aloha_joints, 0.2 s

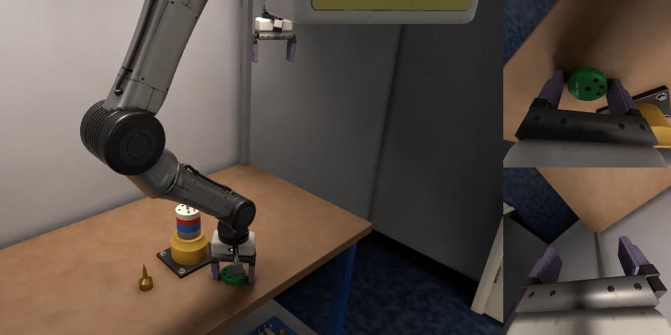R joints 81 14 -100 98 -101 80 -94, 460 18 438, 0 0 -100, 0 100 0, 94. L joints -18 31 -55 86 2 -50 41, 73 207 14, 0 0 -100, 31 95 0, 72. Torso joints 732. Base. Camera -655 354 647, 87 -22 -43, -24 -97 2
[-0.318, 0.544, -0.958, 1.504, 0.032, -0.879, 0.724, 0.77, 1.410, 0.251, -1.740, 1.715, -1.758, 1.389, -1.647, 1.00, 0.732, 0.000, 0.000, 0.000]

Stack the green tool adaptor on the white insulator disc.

[-0.318, 0.545, -0.957, 1.506, 0.033, -0.879, 0.724, 0.50, 1.410, 0.251, -1.740, 1.716, -1.758, 1.389, -1.647, 1.00, 0.732, 0.000, 0.000, 0.000]
